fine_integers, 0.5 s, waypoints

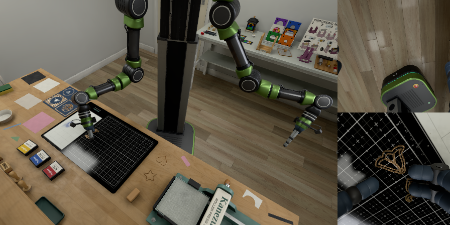R 444 -409 9, 0 0 -100, -85 -53 0, 32, tips 0 -25 129, 12 24 131, -12 24 130. L 311 716 86, 1 1 -100, 76 -64 0, 126, tips 0 75 145, 12 -74 147, -12 -74 147. Base. Camera 1044 96 898, -70 -8 -71, -15 99 4
44402,-40906,899,27458,-15236,52,3214,0,-2519,12924,1152,2422,13056,-1151,2387,13036,31126,71603,8630,-28448,-13218,-222,12610,0,7518,14543,1151,-7409,14653,-1152,-7409,14653,0,0,0

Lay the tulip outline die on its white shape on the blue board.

45608,-42811,261,27452,-15236,30,3243,0,-2566,12969,1151,2452,13068,-1151,2451,13064,31146,71609,8639,-28447,-13216,-223,12610,0,7520,14542,1151,-7410,14652,-1152,-7410,14652,4,30,14
